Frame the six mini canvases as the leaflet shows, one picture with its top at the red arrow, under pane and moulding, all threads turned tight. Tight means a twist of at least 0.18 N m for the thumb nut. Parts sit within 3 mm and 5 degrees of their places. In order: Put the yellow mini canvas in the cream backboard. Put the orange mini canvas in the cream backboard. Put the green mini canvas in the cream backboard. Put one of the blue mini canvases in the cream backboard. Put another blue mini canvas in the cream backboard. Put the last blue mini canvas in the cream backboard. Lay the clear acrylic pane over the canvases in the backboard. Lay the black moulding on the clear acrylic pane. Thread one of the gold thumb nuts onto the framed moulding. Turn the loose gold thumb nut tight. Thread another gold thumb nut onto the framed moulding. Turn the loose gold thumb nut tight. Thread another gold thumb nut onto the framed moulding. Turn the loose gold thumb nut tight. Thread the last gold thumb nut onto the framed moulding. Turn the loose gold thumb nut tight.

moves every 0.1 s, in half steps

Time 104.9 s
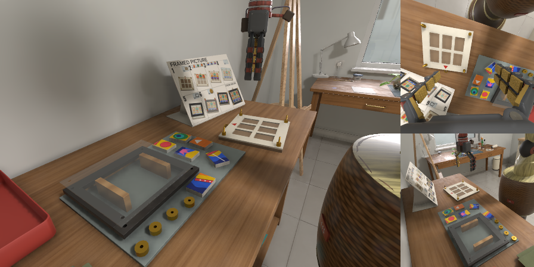C527 R543533418500600500474500403132e595408347

R502496497
B496502500
B486509500
B472517500
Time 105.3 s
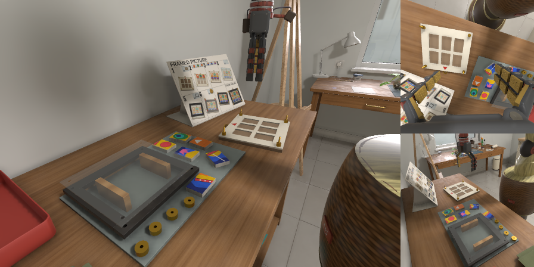C527 R545533416500600500474500403132e597408345

B461523499
B455526499
B456526500
B463522500
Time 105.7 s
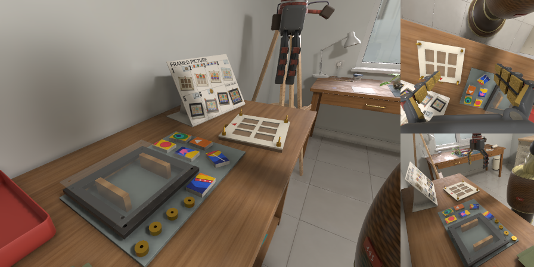C527 R561532400499600501474500403132e611407331

B475515500
B488507500
hold
hold
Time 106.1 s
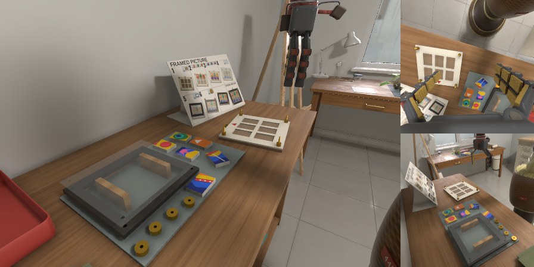C527 R563533397500600500474500403132e616408326

R502498501
hold
hold
hold
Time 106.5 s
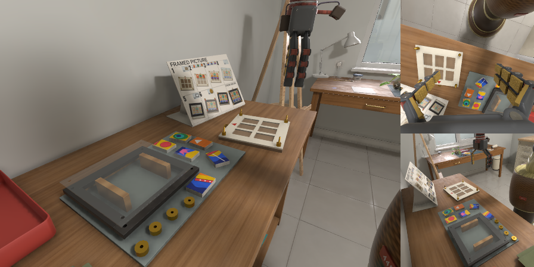C527 R564533397500600500474500403132e616408326

hold
R498498499500500500460
R486502500500494500460
R467510502500486500460
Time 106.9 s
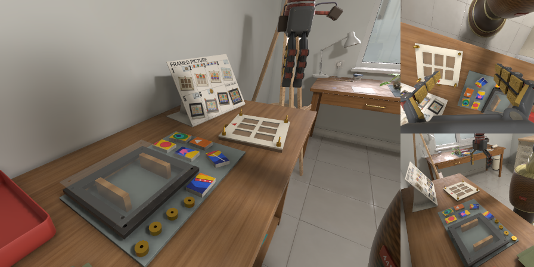C527 R562533397500600500477500403131e615408327

R435522507500476500500
R407534509500466500460
R387540513500458500460
R380544513502456501500
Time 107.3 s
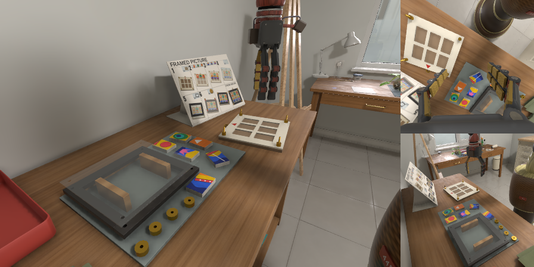C527 R542541400501600500501500400099e603413335

R379542515501454503500
R380542513501454503500
R379542515501454503500
R377542514501454503500
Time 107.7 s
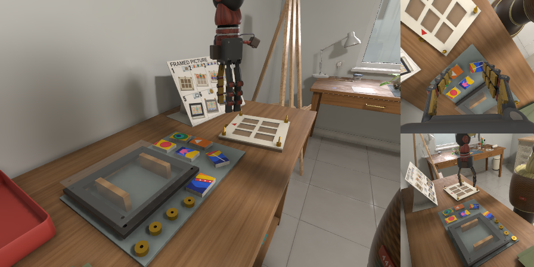C527 R517550403502600499533499406081e586424345

R376542515501454503500
R379544515501454503500
R378544516501454506500
R379542515501454506500
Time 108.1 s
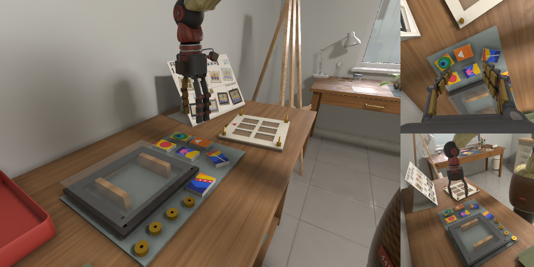C527 R492560407501600499561498421081e568440351

R379542515502454504500
R385546514501456503500
R408556510501466503500
R437564508502476504500
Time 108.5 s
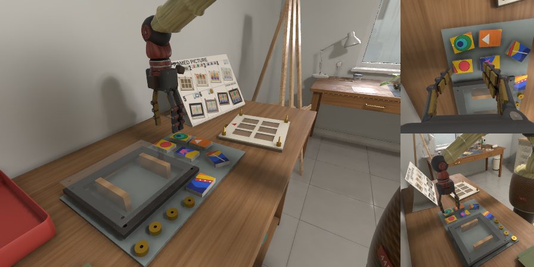C527 R470571410502600499580498441081e553461356

R469558503502488504500
R488542499
R499522497
hold
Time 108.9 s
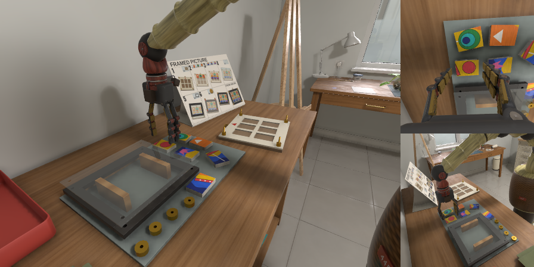C527 R467579410501600500582499443082e549469358

R501496498
hold
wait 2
R504494498
R505492496
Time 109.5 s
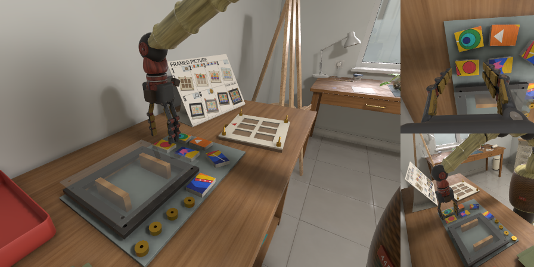C527 R467579410500600500582499443082e549469358

hold
R503494495500498500500
hold
hold
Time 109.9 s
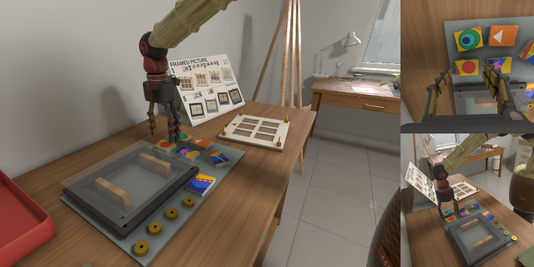C527 R468579410500600500583500444081e549468357

R499512497
R499526497
R499536494
R499530494502498501484
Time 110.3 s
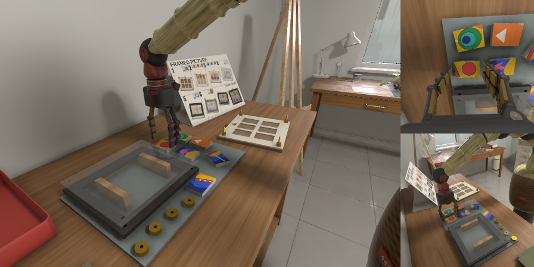C527 R467584410501600500583499444082e548471358

R501518496
hold
hold
hold
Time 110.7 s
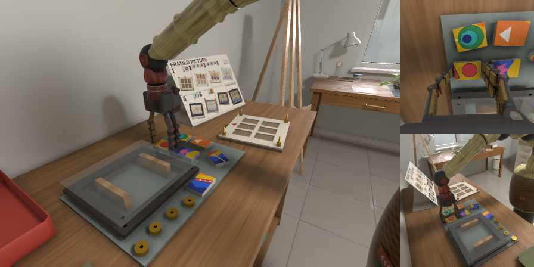C527 R467586410500600500583500445077e548472358

hold
hold
hold
R502494497500500500495
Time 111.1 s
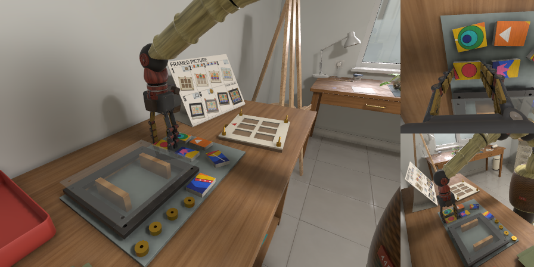C527 R467586410500600500583500445069e548472358

R502478497
R502456497
R503428499499502502500
R509416501500506500500
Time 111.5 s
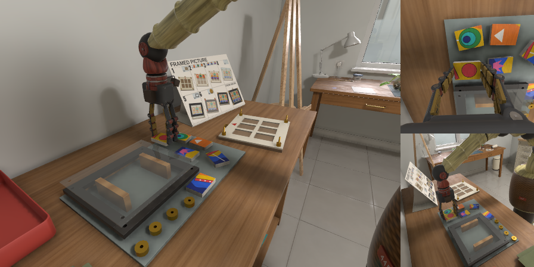C527 R467577410499600500583500444069e549468357

R524416511500522500500
R543432522500540500500
R565458536500560500500
R581482545498574499500
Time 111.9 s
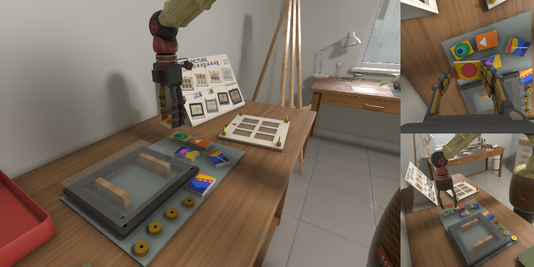C527 R477566415499600500561501421069e556458358

R586496548498582499500
R586496548501584498500
R586494548501584498500
R587494547501584498500
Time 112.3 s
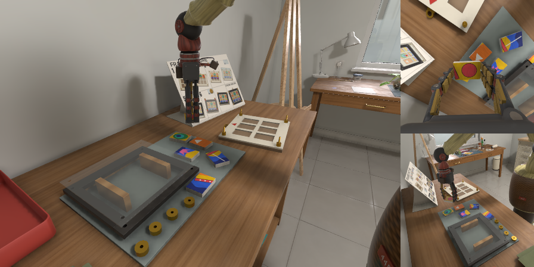C527 R494566426499600500506500400069e565452362

R587496547501582498500
R586496548501582498500
R586496548500582500500
R586496548500584500500
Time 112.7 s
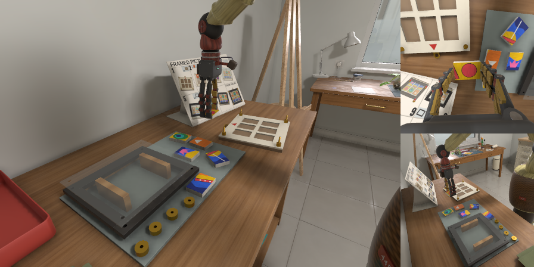C527 R511566436499600500449500414069e574448367

R587496547499584497500
R587494547499584497500
R586496548501582498500
R586496548501582498500
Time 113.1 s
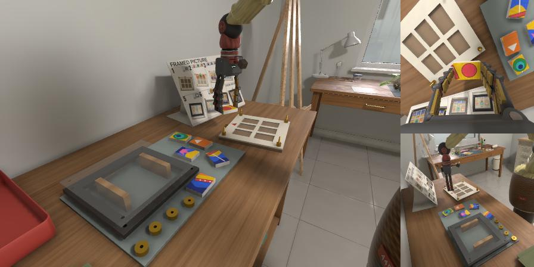C527 R529566447500600500410500457069e582446372

R587496547501582498500
R587496547500584500500
R586496548500584500500
R584500547501580498500
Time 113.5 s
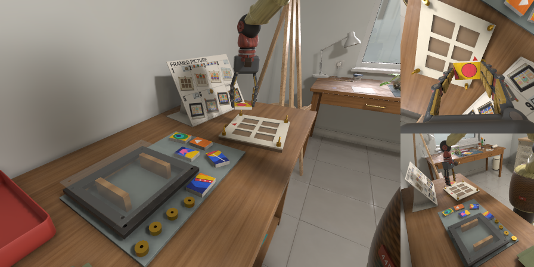C527 R546566457499600499401499515069e591445377

R570516540501568498500
R554536527501552498500
R530552513501530498500
R512554503
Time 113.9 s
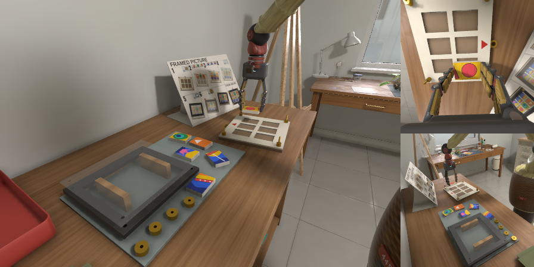C527 R555574462500600499411500545069e595450382

R501538498
R499522497
R501510496
R502508497
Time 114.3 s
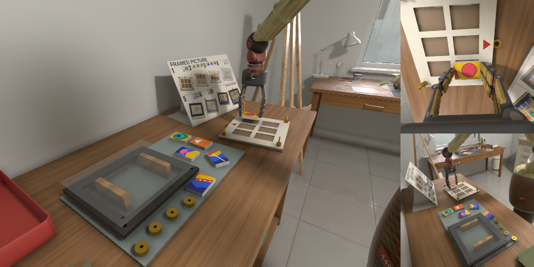C527 R555580462500600500411500545069e594453384

R501504498
hold
hold
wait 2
R502496497
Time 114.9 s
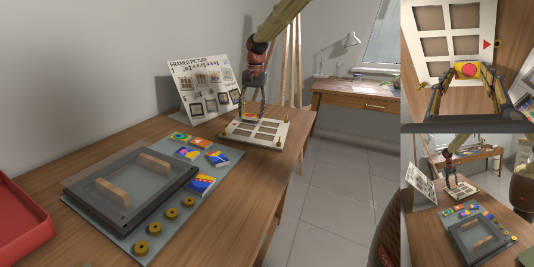C527 R555580463500600500411500545069e594453384

R501502498
R502510501
R502516501
R503516499
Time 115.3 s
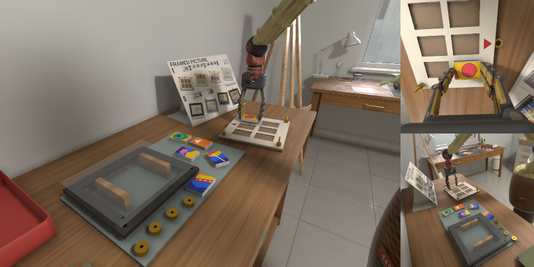C527 R555583463500600500411500545069e594455385

R502512497
R502508497502500501500
R502506497
hold
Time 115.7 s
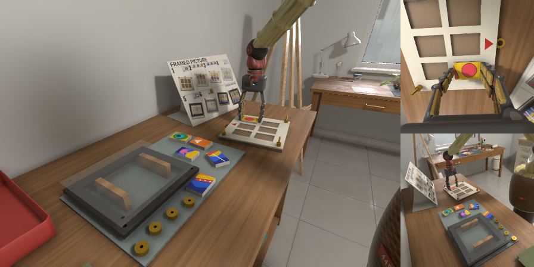C527 R555585463500600500411499545069e594456385

hold
R501500498500500500510
R501500498500500500504
hold
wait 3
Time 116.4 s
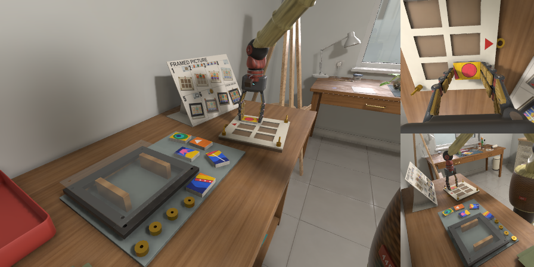C527 R555585463500600500411500545070e594456386

hold
R502496497
R502484497
R502466497
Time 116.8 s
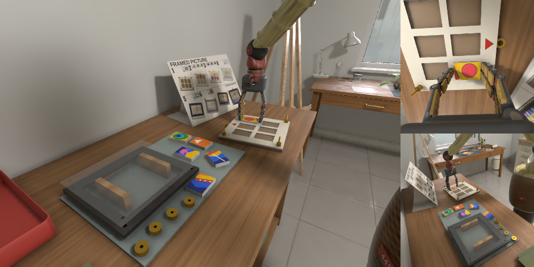C527 R555585463500600500411500545073e594456385

R498442496500498500500
R494424491500494500500
R476424474500482500489
R452438453500466500500
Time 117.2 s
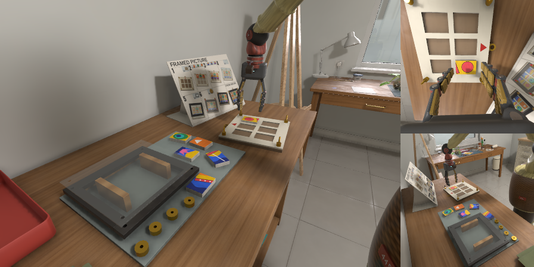C527 R552571460499600500407499537073e595449381

R426462431498448499500
R409480417500436500500
R400494408500430500500
R400498406500426500500
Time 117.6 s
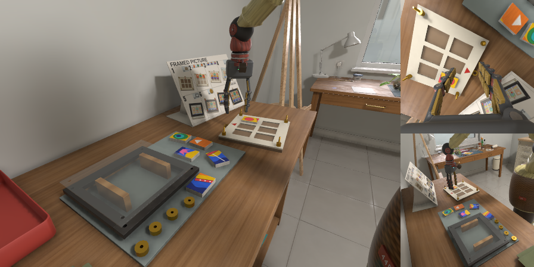C527 R533568443500600501400500492062e587444372

R401496407498426499500
R401496407497428501500
R401496407499428502500
R401498407499428502500
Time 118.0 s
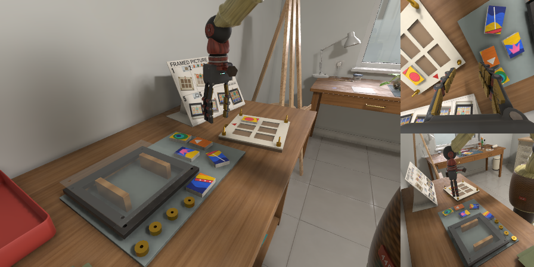C527 R513568424501600501417501444062e576443363

R412510416499436502500
R432532437499450502500
R459552460499468502500
R483554482499486502500
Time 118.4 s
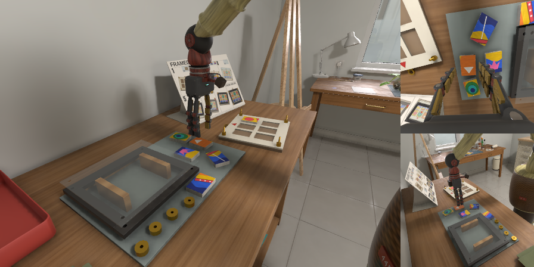C527 R500576413501600500439501421062e568447358

R497536493
R504514498
hold
R502496497
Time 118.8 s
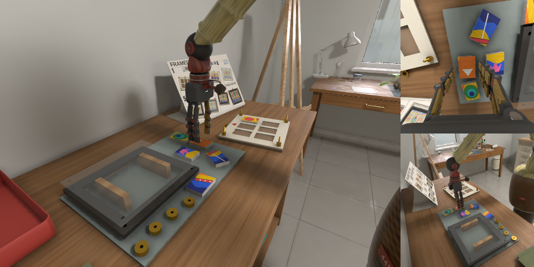C527 R500580413500600500439500421062e566449358

hold
hold
R501508498
R501520498500498500500
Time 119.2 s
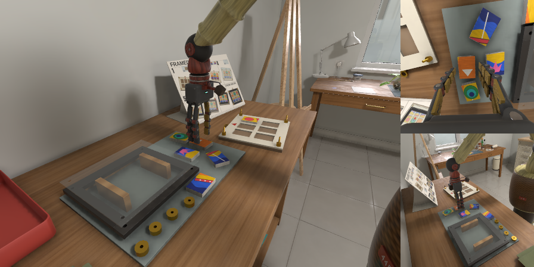C527 R500581413500600500439500421062e566450359

R503528499
R503526499500498500483
R503514499
hold
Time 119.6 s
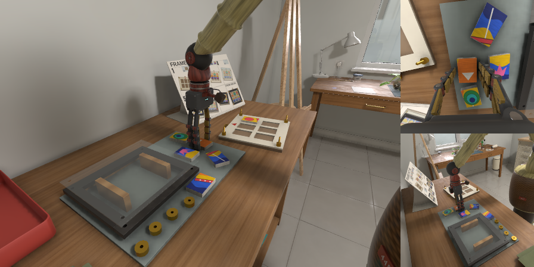C527 R500586413500600500440500420062e564453360

hold
hold
hold
hold
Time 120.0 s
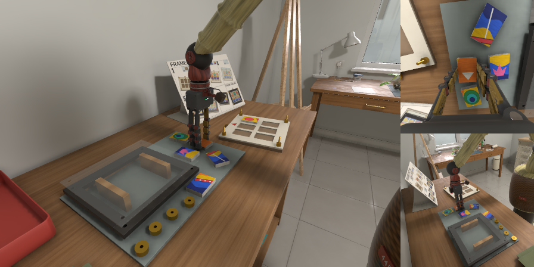C527 R500586413500600500440500420049e565453360

hold
R501494496500500500495
R501476496
R501454498
R504428501
